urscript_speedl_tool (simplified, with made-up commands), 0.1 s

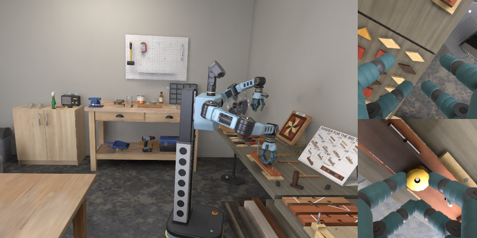R 599 587 1515, 0 100 0, 75 0 -66, 18, tips 19 -17 130, 19 17 131, -19 3 130, -19 -6 130. L 626 313 1924, 0 100 -1, -84 0 -55, 48, tips 19 32 131, 19 -32 131, -19 -13 131, -19 12 131. Base. Camera 660, 1 21 98, 100 -4 0

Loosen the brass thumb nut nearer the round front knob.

right: speedl(in_tool([-0.002, 0.004, 0.000, 0.00, -0.01, -0.26]), a=5)
right: rq_move(248)
right: set_thumb([0.000, 0.000, 0.000])
right: set_index([0.000, 0.000, 0.000])
right: set_middle([0.000, 0.000, 0.000])
right: set_ring([0.000, 0.000, 0.000])
left: speedl(in_tool([0.000, 0.000, 0.000, 0.00, 0.00, 0.00]), a=5)
left: rq_move(145)
left: set_thumb([0.000, 0.000, 0.000])
left: set_index([0.000, 0.000, 0.000])
left: set_middle([0.000, 0.000, 0.000])
left: set_ring([0.000, 0.000, 0.000])
set_base([0.000, 0.000, 0.00])
